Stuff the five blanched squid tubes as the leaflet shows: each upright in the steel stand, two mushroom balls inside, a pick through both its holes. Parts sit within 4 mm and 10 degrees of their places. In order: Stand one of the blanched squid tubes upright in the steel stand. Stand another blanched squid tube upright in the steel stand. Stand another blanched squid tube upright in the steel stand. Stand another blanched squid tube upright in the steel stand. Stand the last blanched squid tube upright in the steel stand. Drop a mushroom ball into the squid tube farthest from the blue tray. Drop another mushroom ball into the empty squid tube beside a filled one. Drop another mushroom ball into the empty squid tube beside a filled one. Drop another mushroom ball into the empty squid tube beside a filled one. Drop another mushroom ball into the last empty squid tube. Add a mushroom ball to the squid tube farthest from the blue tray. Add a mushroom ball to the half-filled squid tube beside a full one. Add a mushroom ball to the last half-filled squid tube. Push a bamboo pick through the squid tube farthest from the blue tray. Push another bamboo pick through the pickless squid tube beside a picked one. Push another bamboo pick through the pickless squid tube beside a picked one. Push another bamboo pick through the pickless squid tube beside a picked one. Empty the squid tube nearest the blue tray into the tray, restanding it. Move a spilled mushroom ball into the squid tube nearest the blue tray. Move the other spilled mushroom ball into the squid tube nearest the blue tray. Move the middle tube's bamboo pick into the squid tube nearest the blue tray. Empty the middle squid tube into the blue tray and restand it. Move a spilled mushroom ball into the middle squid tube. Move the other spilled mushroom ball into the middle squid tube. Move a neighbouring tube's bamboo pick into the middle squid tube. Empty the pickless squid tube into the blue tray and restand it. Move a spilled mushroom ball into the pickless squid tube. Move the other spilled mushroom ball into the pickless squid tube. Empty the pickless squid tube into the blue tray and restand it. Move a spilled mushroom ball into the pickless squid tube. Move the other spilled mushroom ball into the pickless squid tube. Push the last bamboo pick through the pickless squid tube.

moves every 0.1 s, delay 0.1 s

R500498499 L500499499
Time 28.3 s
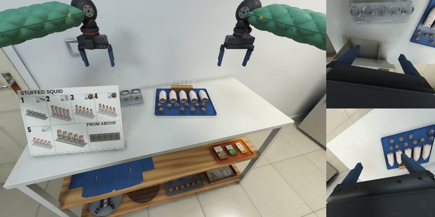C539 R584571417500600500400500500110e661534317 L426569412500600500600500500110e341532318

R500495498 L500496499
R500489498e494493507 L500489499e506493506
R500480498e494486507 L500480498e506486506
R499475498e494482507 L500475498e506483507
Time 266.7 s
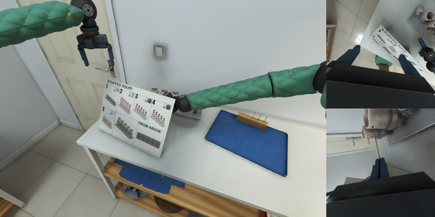C539 R493630422437545564546587484001e632549343 L426569412500600500600500500110e342532318

R505498504
R505498506500499500500
R505498508
R505499511
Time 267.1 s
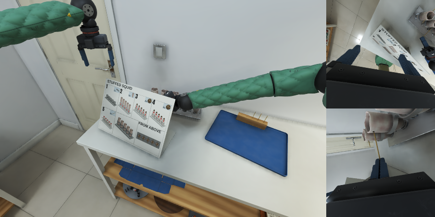C539 R495630425436545562546587484001e633548343 L426569412500600500600500500110e342532318

R506499513
R506498515
R507498516
R506498515
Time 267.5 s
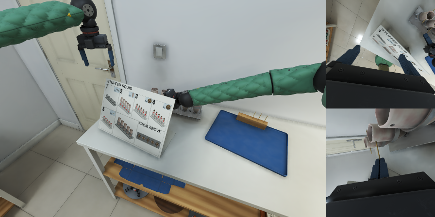C539 R497630431436545562546587484001e633548343 L426569412500600500600500500110e342532318

R507498515
R506498514
R506499513
R504499508
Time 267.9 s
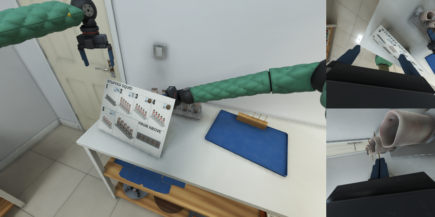C539 R499630438436545562546587484001e632548344 L426569412500600500600500500110e342532318

R502498502500500500512
hold
hold
hold
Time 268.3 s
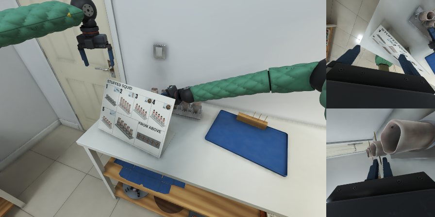C539 R500630439436545562546587484013e631548344 L426569412500600500600500500110e342532318

hold
hold
R509493491
R519487482
R533482475500501501500e528491481
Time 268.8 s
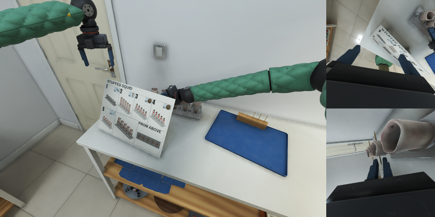C539 R501630438436545562546587484013e632547343 L426569412500600500600500500110e342532318

R541482472500502502500e533493476
R545488478498506506500
R545494485496510509500
R540499490495513512500
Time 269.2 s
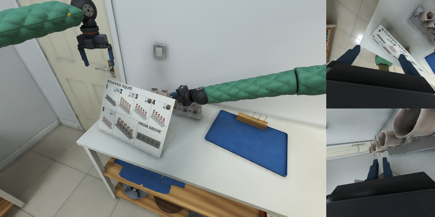C539 R516623428437543565542589482013e648544332 L426569412500600500600500500110e342532318

R532498493495514512500
R530499493495514512500
R529497493495514513500
R530498492495515513500
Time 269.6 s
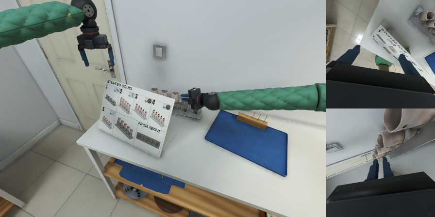C539 R530623425444539573522592468013e661556320 L426569412500600500600500500110e342532318

R530498492495515513500e515521481
R530498492495515512500e513519482
R529497493496514512500e511518483
R530499493495514512500
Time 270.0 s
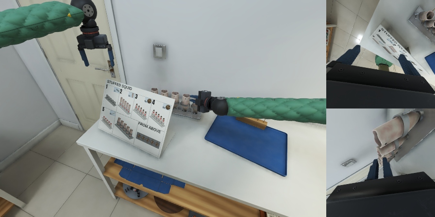C539 R543623422454535582497591459013e669565310 L426569412500600500600500500110e341532319

R530498493495514512500
R530499492495515513500
R530498492495515513500
R530498492495515512500
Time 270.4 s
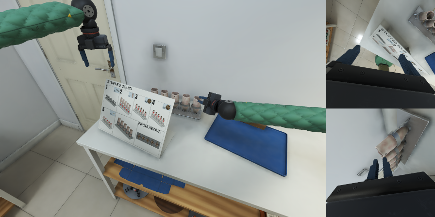C539 R556623419465534587472585456013e675571301 L426569412500600500600500500110e341532319

R530498492495514512503e507505487
R530500491495514512500e506503488
R529499492495514512500e505504489
R529499491495515512500e506502489
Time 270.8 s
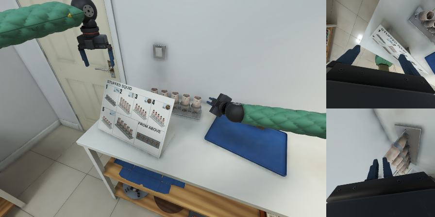C539 R569623416478536591448574458016e679572293 L426569412500600500600500500110e341532319

R530499491495515512500
R530499491495514512500
R529499491495514512500
R530499491495515512500
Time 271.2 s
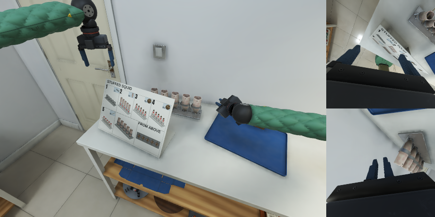C539 R581623413490540591428560466016e683572285 L426569412500600500600500500110e341532319

R529500491495515512500
R530499491495515512500
R528500490495514512500e504495492
R530499490495514513500
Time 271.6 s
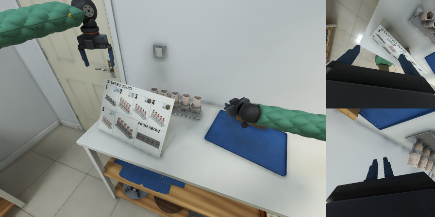C539 R594624410502546589412543479016e686572279 L426569413500600500600500500110e341532319

R528499491495514512500
R530500490494515512500
R528500490494514512500
R529500490495514512500
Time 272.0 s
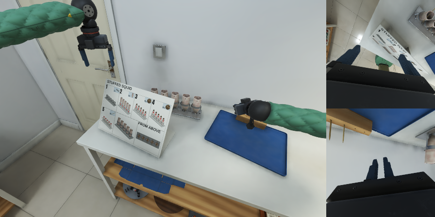C539 R605624407510553584404527494016e688569272 L426569413500600500600500500110e341532319

R528499490495514512500
R532500488495515512500
R534500488495514511500
R535506491496510508500
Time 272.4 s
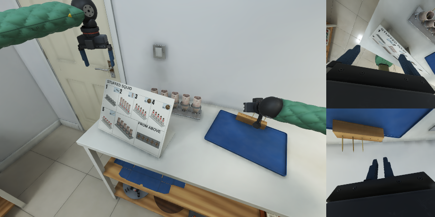C539 R620625402517563576402507516016e691567265 L426569413500600500600500500110e341532319

R533512495498505505500
R522513499499502502500e500499499
R509511502
R499505503
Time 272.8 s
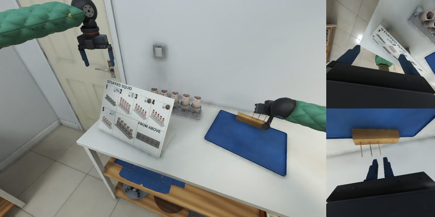C539 R633629400519567572403500525016e693565258 L426569413500600500600500500110e341532320

R498501500
hold
hold
hold
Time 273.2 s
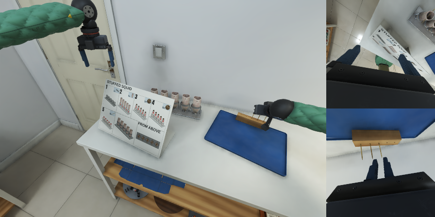C539 R633632401519567572403500525016e692566259 L426570413500600500600500500110e341532319

hold
R498498500
R497498500
hold
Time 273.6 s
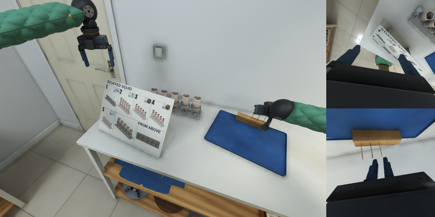C539 R633631401519567572403500525016e692566259 L426569413500600500600500500110e341532319

hold
hold
R499506505501500499500
R499514512502500497500
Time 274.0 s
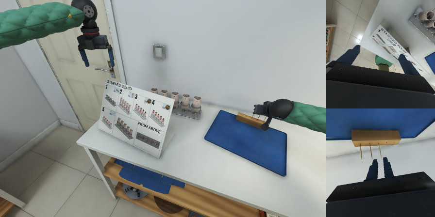C539 R633631401519567572403500525016e692566259 L426569413500600500600500500110e341532319

R501517516
R502513514
R502507508
R499501502
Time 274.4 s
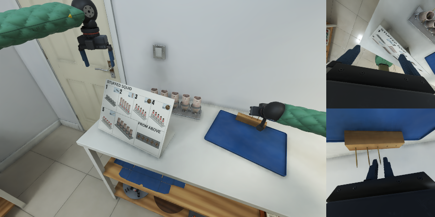C539 R634639407521566573403502525016e691569265 L426570413500600500600500500110e341532319

hold
R499498499500500500483
R499498499
hold
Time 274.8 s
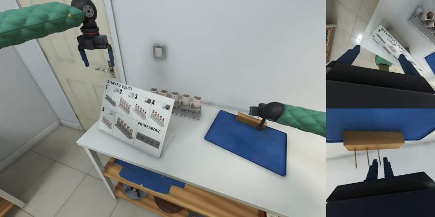C539 R634639408520565573403502525016e690569266 L426569413500600500600500500110e341532319

hold
hold
hold
R499485498
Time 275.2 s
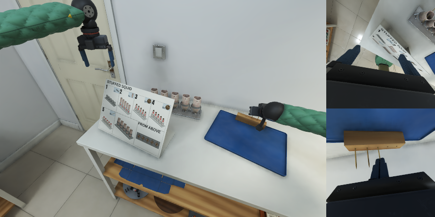C539 R634639408520566573403502525001e690569265 L426569413500600500600500500110e341532319

R498472498
R496463498
R490460499501499499500
R477468499501496496500e496495515
